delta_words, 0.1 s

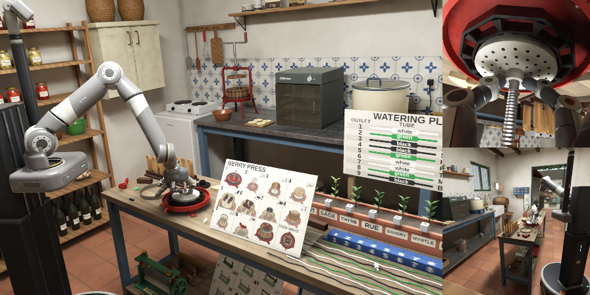R -232 718 1650, 16 85 50, -98 6 20, 23, tips 0 -28 177, 30 127 155, 0 19 176, -30 127 155. Base. Camera 799, -2 30 95, 100 8 0

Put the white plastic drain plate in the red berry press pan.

R left 1 down 13 tipaway 0 close 14t500507498m500488495r500500500 B500500500
